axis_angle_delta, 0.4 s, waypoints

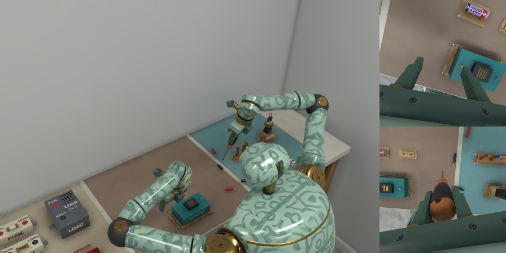R 452 -231 275, 28 1 -96, 14 -99 4, 33. L 460 124 137, 25 0 -97, -2 -100 0, 68. Base. Camera -364 853 1373, 56 -56 -61, -70 -72 2

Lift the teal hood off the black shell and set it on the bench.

right position: 0.0 0.0 0.1; rotation: 0.00 -0.99 0.15 0.1; gripper: 0.0
left position: -1.9 -11.3 -1.1; rotation: -0.05 0.48 -0.88 6.9
base: 0.0 0.0 0.0
